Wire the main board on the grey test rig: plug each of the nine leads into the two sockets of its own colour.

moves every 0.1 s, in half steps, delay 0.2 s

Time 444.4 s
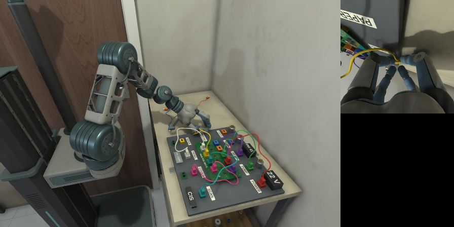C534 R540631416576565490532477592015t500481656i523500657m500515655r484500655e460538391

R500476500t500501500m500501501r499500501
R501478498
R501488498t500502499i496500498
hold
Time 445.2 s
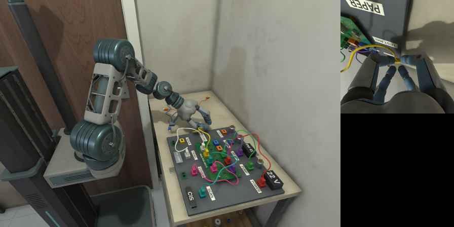C534 R540627416576565490532477592016t500481657i523500657m500516656r484500656e458535388

Rt500505498i490500496m500496498
hold
hold
R501480496511508513500
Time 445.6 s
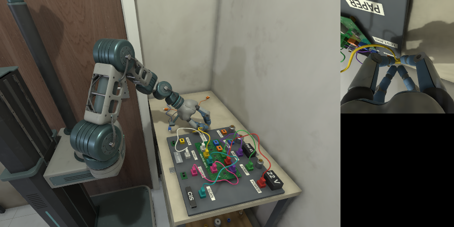C534 R540627416576565490532477592011t500481656i523500657m500512653r487500654e458535388

R500462494525518523500
R493454488541532524500i490500496m500499500r502500499
R488456484551546518500r501500499e475482441
R486456484556554515500r502500499
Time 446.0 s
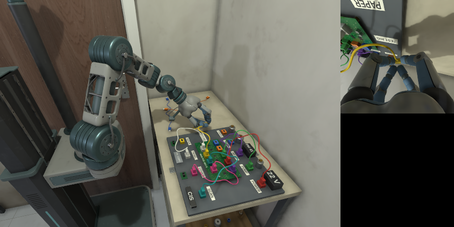C534 R539621415566575493546467582011t500482656i523500657m500512653r487500654e457531380

R484458483556556515500t500506497i488499494m500497498r503500498
R483462485551558518500t500507497i486499494m500495498r505500498
R481464484549560520500t500508496i484499492m500493496r507500496
R481464484549560520500t500509496i482499492m500492496r508500496
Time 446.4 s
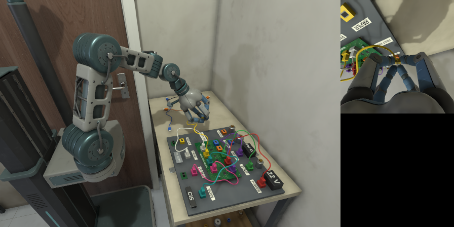C534 R535612412554584500577450540010t500482656i522500657m500511653r488500653e452528369

R480466484547562519500t500510495i480499490m500491495r509500495
R476470483543564518500
R472478482539568515500
R468486479537570510500
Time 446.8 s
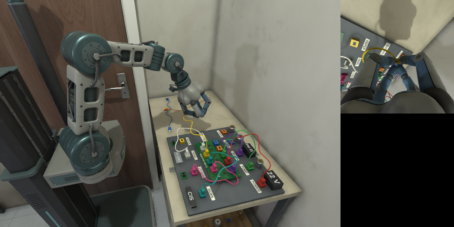C534 R530605408542590507589460478007t500483656i522500657m500509652r489500653e448526362

R467494478535572508500
R464494480533572507500
R464494480533572507500
R464496480533572507500e461498483
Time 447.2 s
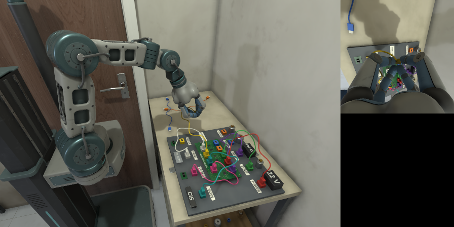C534 R522603403541591508566477428007t500483656i522500657m500509652r489500653e442524357

R466496482533572507500e460500487
R465494484534572505500
R466494487533572507500
R466492487533572507500
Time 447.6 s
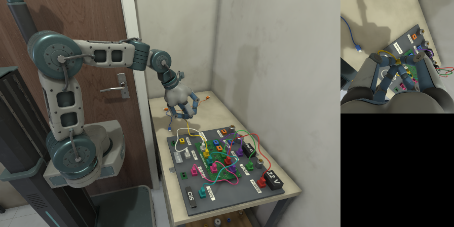C534 R516602400541591509526497404007t500483656i522500657m500509652r489500653e433524353

R466498487533572507500e475494477
R466522487532566503500e480494476
R468554487529558500500e481498484
R468578489522542496500
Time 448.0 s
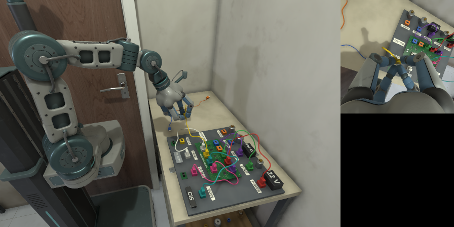C534 R509603397542590510476521405007t500483656i522500657m500509652r489500653e428523349

R473586493514526494500
R479580492510516494500
R485564494507512496500
R490536497505506497500
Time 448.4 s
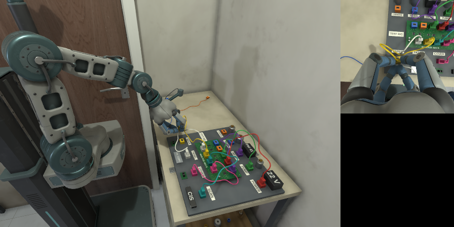C534 R504620395547587510456533417007t500483656i522500657m500509652r489500653e427523350

Rt500507497i483500492m500495497r506500497
Rt500503499i489500495m500501500r501500500
Rt500502499i491500496m500502501r498500501
R500500500
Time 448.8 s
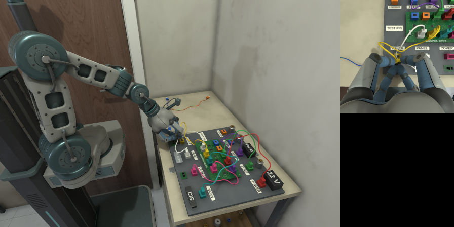C534 R502624395549587511454536419008t500482656i522500657m500510653r489500653e427523351

hold
Rt500504499
hold
hold
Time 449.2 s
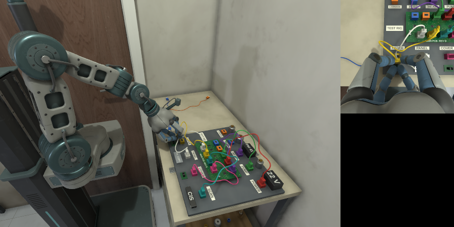C534 R502624395549587511454536419011t500481656i522500657m500512654r487500654e427523351

R501508502501502498500
R503514503503504497500
R505516504503504497500
R508512502501502498500
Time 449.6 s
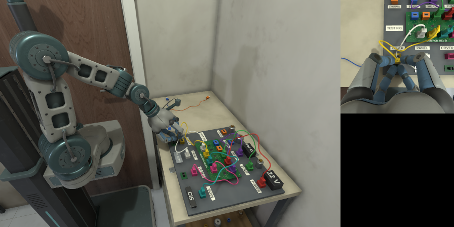C534 R503626395550586511454537419012t500481657i522500657m500512654r487500654e428524352

R512508501
R516504500
R516500500
R516500502
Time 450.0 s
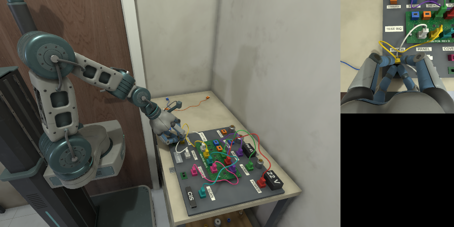C534 R506628395551586511453537420012t500481657i522500657m500512654r487500654e431524354

R512500503
R506500502
hold
Rt500505498i491499497
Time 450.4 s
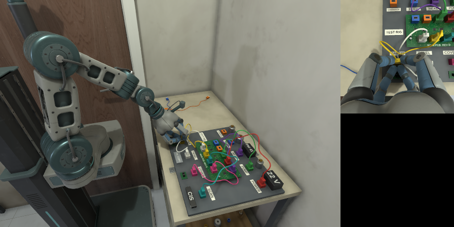C534 R508628396550586511453537420012t500481657i522500657m500512654r487500654e433524355

Ri491499497
Ri491499497
Ri491499496
Ri490499496
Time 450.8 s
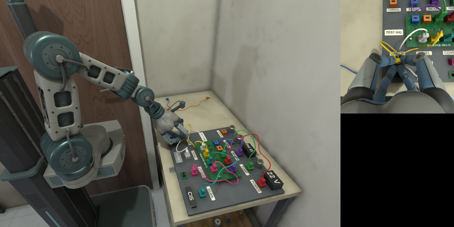C534 R508628396551586511453538420011t500481657i522500658m500512654r487500654e433524355

Ri490499496
Ri491499496
R499500502i491499496
R498502501i491499496
R498506501i491498496
R500506500i491498496
R500508500i491498496
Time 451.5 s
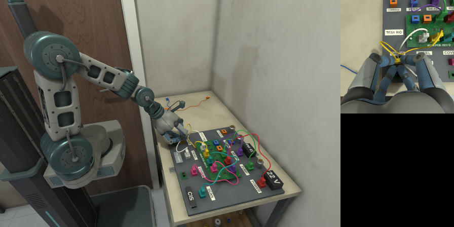C534 R507628396551585511453538420011t500481657i522500658m500512654r487500654e433525355

Rt500506497i488498495m500498499r503500499
Rt500507497i486498494m500496498r505500498
Rt500508496i484498493m500494497r506500497
Rt500509496i483498491m500493496r507500496
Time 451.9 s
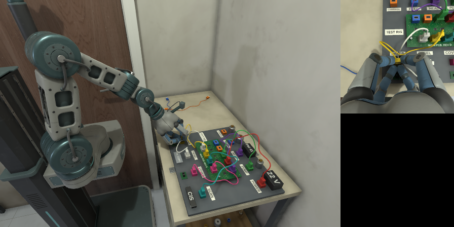C534 R508629396551585511454538420010t500482657i522500658m500511653r488500654e433525356

Rt500510495i481498490m500492495r509500495
Rt500512494i478498488m500489493r511500493
R496504499501504502500t500513493i477498487m500488492r512500492
R496504501501508502500i477498487
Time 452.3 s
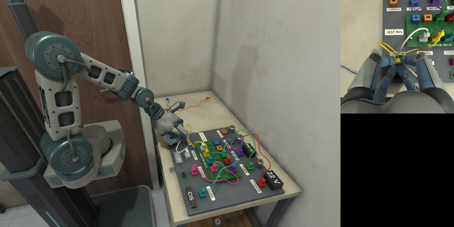C534 R508629396551585511454538420008t500482656i522500657m500509652r489500653e433525356

R494502500499510502500i476498487r512500493
R494504500499510502500i476498487
R494504500499508502500i476498487
R494504500499506502500i476498487
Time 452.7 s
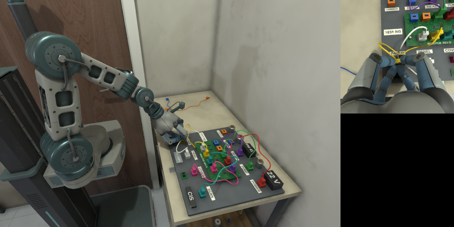C534 R507628396551585508449538423007t500483656i522500657m500509652r490500652e433525357

R494506500i476498487
Ri476498487
Ri476499487
Ri476499487
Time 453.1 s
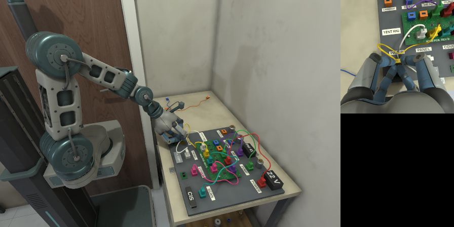C534 R507629396552585507446539425007t500483656i522500657m500509652r490500652e433525357

Ri476499487
Ri476499487
Ri476499487
Ri476499487
R494506498499498502500i476499487
R495506496499494502500i476499487
R495508496499490502500i476499487
R494508500i476499487
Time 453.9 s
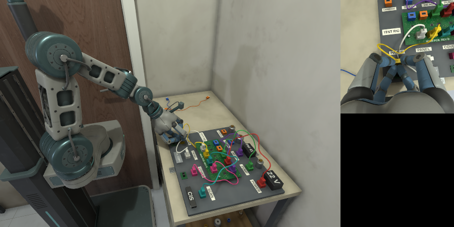C534 R506629396552585508448539424007t500483656i522500657m500509652r490500652e433525357

R495508503499502502500i476499487
R495508503499508504500i476499487
R496508501499512504500i476499487
Ri476499486
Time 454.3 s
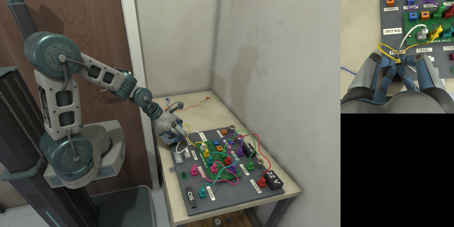C534 R506629396552585507448539424007t500483656i522500657m500509652r490500652e433525357

R496508499499496502500i476499487
R497508497499492502500i476499487
Ri476499487
Ri476499487
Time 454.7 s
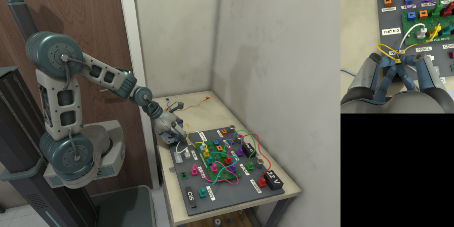C534 R507629396552585507447539424007t500483656i522500657m500509652r490500652e433525357

Ri476499487
Ri476499487
Rt500511495i475499487
R495508496i475499486
R495508496499496504500
R495508496499486504500
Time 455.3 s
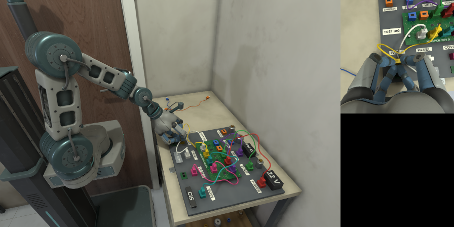C534 R506629396552585508448539424007t500483656i522500657m500509652r490500652e433525357

R495508496499480504500
R494508500499494502500
R495508505499516502500t500512494i476499487
R496508505499528504500
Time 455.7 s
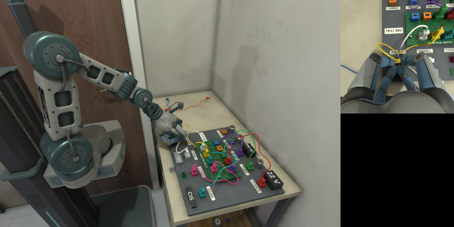C534 R506629396552585512454539421007t500482656i522500657m500509652r490500652e432524355

R498508501499526504500e498512531
R496508499499506504500e489510516
R493508496499486502500
R497508495499484502500
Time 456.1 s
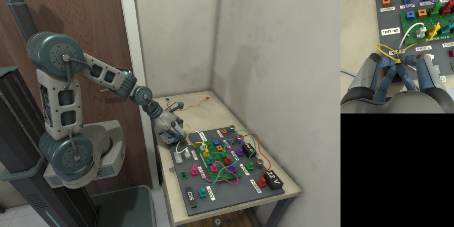C534 R506629396552585504443538428007t500483656i522500657m500509652r490500652e432526359

R499506498t500513494
hold
hold
hold
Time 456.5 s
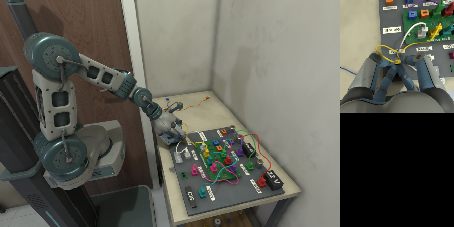C534 R506629396552585507448538424007t500483656i522500657m500509652r490500652e431526358

hold
hold
hold
R502508501t500515491i473500484m500485490r516500490
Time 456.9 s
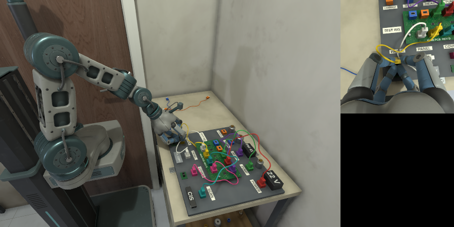C534 R506629396552585508448538424007t500483656i522500657m500509652r490500652e431526358

R506510502t500518490i469500482m500482488r519500488
R504512501i469500481m500481487r519500487
R502512501i468500481r519500487
R499514498
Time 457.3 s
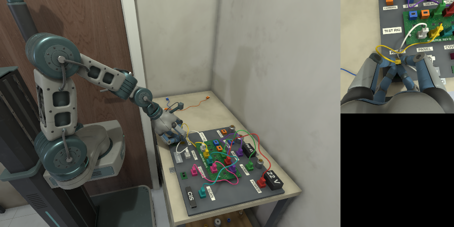C534 R507630396552585508448539424005t500484655i522500657m500508652r490500652e432526358

R499514498
hold
hold
R502516501499506504500t500523485i460500471m500473479r528500478
R504518501499510504500t500525484i458500469m500471477r529500476
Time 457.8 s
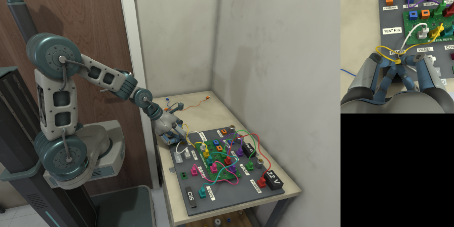C534 R507630396552585508448539424005t500484655i522500657m500508652r490500652e432526359

R504520501499508504500i457500468m500471476r530500476
R502522501
hold
hold
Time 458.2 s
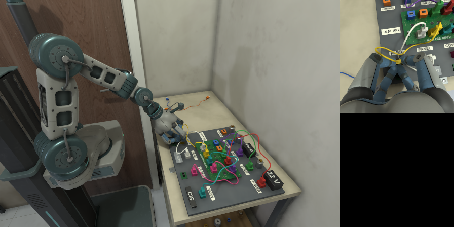C534 R507630397553585505444539427003t500485654i522500657m500507651r491500652e433526360

R503522497499496504500
R503522497499492504500
R504522495499490504500
R504524495499492504500
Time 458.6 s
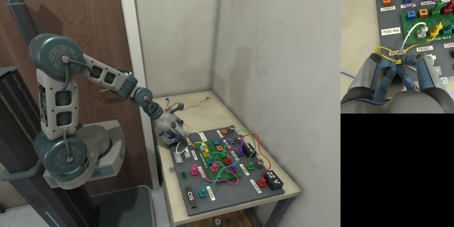C534 R507630397553585506446539426003t500485654i522500657m500507651r491500652e433526360

R505524497499500504500
R504524499499508504500
R504524501499514504500
R504524501498516506500
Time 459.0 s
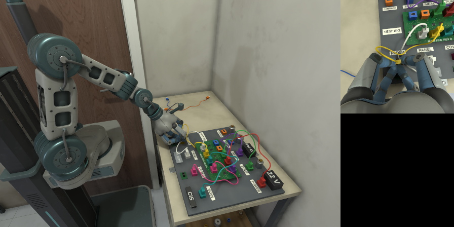C534 R507630397553585506445540427003t500485654i522500657m500507651r491500652e433526360

R504524501498512506500
Re510510517
hold
hold
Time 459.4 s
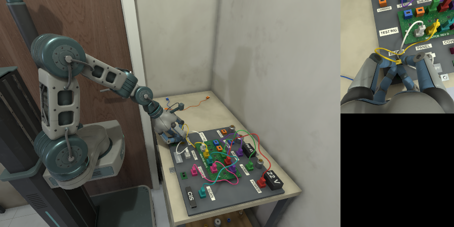C534 R507630397552585502439539431003t500486654i522500657m500508651r491500651e433527362

hold
R504518499t500519490i462500475m500477483r523500484
R504512499t500516492i467500480m500481487r519500488
R504508499t500513493i470500482m500484489r516500490
R504502499t500512494i472500485m500486492r513500492
